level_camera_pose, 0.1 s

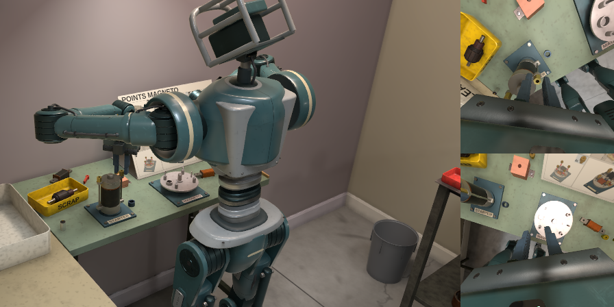R -85 883 1696, -28 96 10, 33 0 94, 30. L -261 916 1592, 0 100 0, 99 0 -12, 22. Base. Camera 1891, 5 46 89, 99 -11 0
R479721674472596510533500594030 L435729648500600500599500488022 B500500500

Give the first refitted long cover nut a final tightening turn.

L434725647500600500600500494022
